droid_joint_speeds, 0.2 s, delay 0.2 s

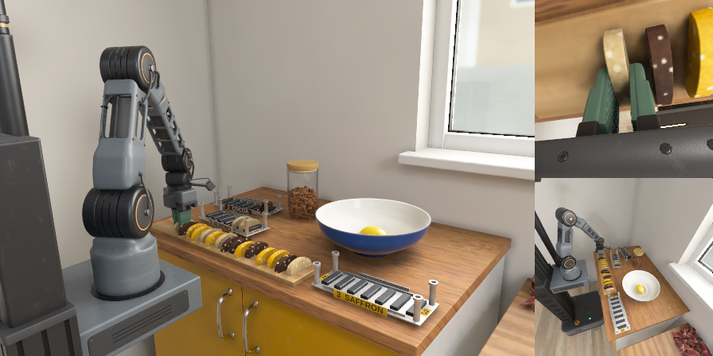R joints -31 14 130 0 36 34, 347 173 937, -1 -1 -100, -5 -100 1, 14. Torso joints 518. Base. Camera -378 -805 1362, 73 64 -24, 65 -76 -3

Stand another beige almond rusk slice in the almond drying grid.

[0.00, -0.09, -0.01, 0.00, 0.11, 0.00, 0.88, 0.000, 0.000, 0.000, 0.00]
